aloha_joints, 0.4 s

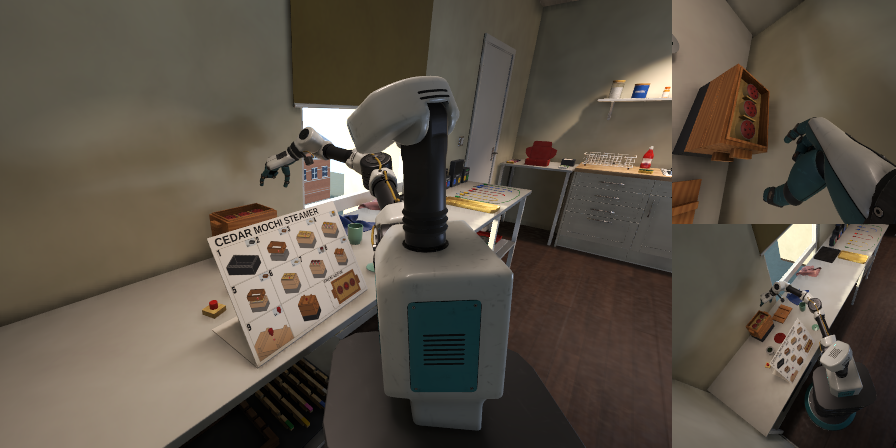R joints -3 110 46 -33 59 97, 476 -685 1147, 29 -34 -89, 89 43 13, 51, tips 15 2 125, 15 92 126, 7 44 74, -10 40 66, -22 39 60. Torso joints 248. Base. Camera 132 439 1399, 8 -94 -34, -100 -9 1
[-0.058, 1.920, 0.800, -0.575, 1.026, 1.698, 0.53, 0.015, 0.002, 0.125, 0.015, 0.092, 0.126, 0.007, 0.044, 0.074, -0.010, 0.040, 0.066, -0.022, 0.039, 0.060, 0.248, 0.000, 0.000, 0.000]

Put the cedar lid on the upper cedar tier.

[-0.059, 1.921, 0.802, -0.575, 1.024, 1.699, 0.53, 0.015, 0.001, 0.124, 0.015, 0.092, 0.125, 0.007, 0.044, 0.074, -0.010, 0.040, 0.065, -0.022, 0.039, 0.060, 0.248, -0.046, -0.059, -0.049]
